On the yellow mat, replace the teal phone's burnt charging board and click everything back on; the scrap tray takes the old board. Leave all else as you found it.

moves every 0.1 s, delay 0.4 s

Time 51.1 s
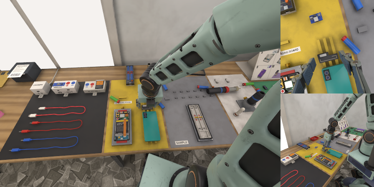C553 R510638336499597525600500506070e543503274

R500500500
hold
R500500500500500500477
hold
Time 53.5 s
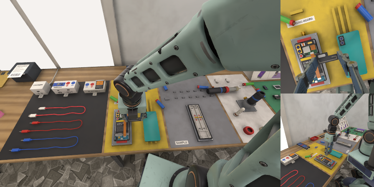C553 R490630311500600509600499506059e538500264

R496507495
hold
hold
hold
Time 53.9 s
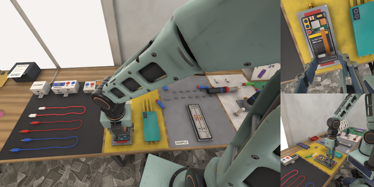C553 R480633298501600502600499506059e536501270

R500503500
R499505499501500499500
R499505499
R500505500
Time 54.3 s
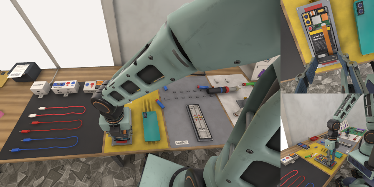C553 R479634297500600501600500506059e535502272

R501507500
R500509500
R500511500
R500513500
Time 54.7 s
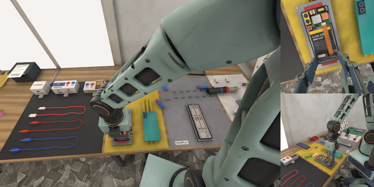C553 R479636297501600502600499506059e534503273

hold
R500512500
R500506500
R500502500
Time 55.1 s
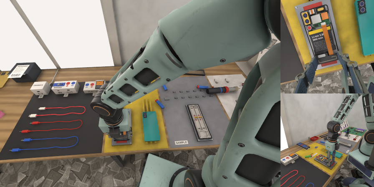C553 R478637297501600502600499506059e533503275

R500500500
hold
hold
R500500500500500501511
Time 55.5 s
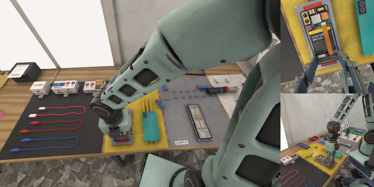C553 R479637297501600502600499506059e534503275

hold
hold
hold
hold
R500495501
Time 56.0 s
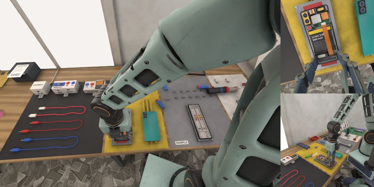C553 R479637297501600502600499506062e534503274

R502490501
R510489504
R519491509
R530493514499500500500
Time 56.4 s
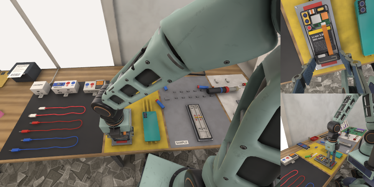C553 R479637297500600502600500506070e534503274

R540496517499500500515
R544499518
R544501519
R541503517
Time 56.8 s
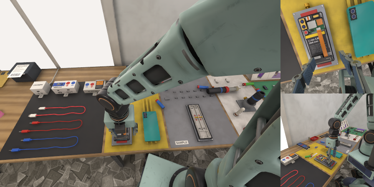C553 R485632300500600502600500506070e537501267

R536506515500500499500
R525508510
R513509505
R505506502
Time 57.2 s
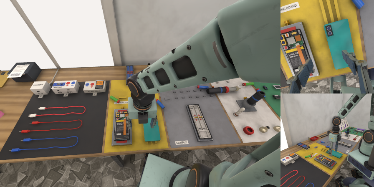C553 R506633309499600501600501506085e539499258

hold
hold
hold
hold
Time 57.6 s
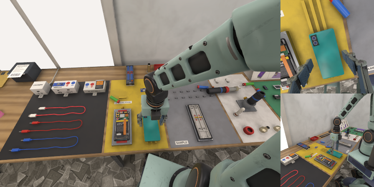C553 R513636312500600501600500506085e542499262

R500505500
R500510500
R500511500
R499509500500500501500
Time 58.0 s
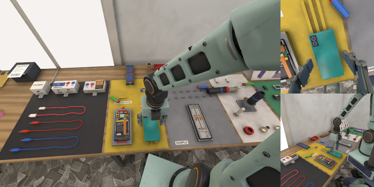C553 R513636312500600501600500506085e542499262

R500505500
R500502500
hold
hold
